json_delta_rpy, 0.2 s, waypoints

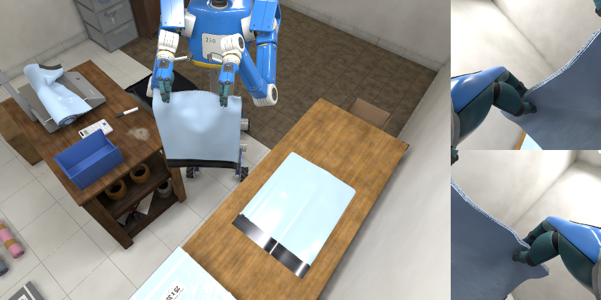R 598 -144 1199, 54 0 -84, 84 0 54, 7, tips 19 26 126, 22 50 125, 7 47 125. L 599 67 1202, 55 0 -84, -84 0 -55, 8, tips 13 -26 126, 21 -47 124, 7 -50 126. Base. Camera 1324 123 1967, -56 -4 -83, -8 100 1

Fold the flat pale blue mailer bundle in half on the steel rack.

{"right": {"position": {"x": -2.3, "y": 0.2, "z": 2.8}, "rotation": {"roll": 0.0, "pitch": -0.1, "yaw": 0.1}, "grip": 0.00, "thumb": {"thumb_x": -1.1, "thumb_y": 37.8, "thumb_z": -14.9}, "index": {"index_x": -3.3, "index_y": -21.7, "index_z": -10.7}, "middle": {"middle_x": -2.8, "middle_y": -8.5, "middle_z": -5.2}}, "left": {"position": {"x": -2.3, "y": 0.1, "z": 2.9}, "grip": 0.00, "thumb": {"thumb_x": 5.8, "thumb_y": -40.0, "thumb_z": -15.3}, "index": {"index_x": -2.9, "index_y": 19.7, "index_z": -10.9}, "middle": {"middle_x": -2.3, "middle_y": 11.7, "middle_z": -6.6}}}
